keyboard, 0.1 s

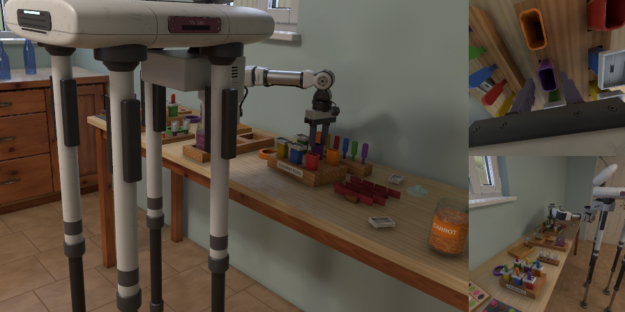R 318 439 1537, 1 100 0, -82 1 -57, 44. Base. Camera 1407, 1 31 95, 100 -4 0

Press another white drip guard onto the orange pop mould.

> d11 r13 s5 e4 z6
